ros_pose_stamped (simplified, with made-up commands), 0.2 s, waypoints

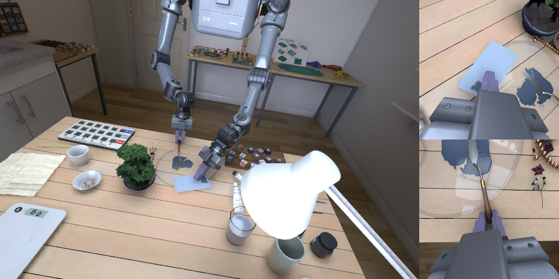R 455 -64 21, 24 0 -97, 30 -95 8, 16. L 653 82 21, 50 -38 -78, -61 -79 -1, 0. Base. Camera 1187 164 616, -80 -9 -59, -21 97 13
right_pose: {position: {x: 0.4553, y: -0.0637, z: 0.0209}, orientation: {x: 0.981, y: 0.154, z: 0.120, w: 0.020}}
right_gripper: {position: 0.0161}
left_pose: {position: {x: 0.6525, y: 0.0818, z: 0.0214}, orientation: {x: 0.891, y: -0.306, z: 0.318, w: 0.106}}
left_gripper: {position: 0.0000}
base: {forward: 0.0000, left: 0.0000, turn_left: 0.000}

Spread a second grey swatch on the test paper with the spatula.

right_pose: {position: {x: 0.4446, y: -0.0287, z: 0.0199}, orientation: {x: 0.981, y: 0.154, z: 0.117, w: 0.014}}
right_gripper: {position: 0.0000}
left_pose: {position: {x: 0.6502, y: 0.0822, z: 0.0175}, orientation: {x: 0.893, y: -0.305, z: 0.314, w: 0.106}}
left_gripper: {position: 0.0001}
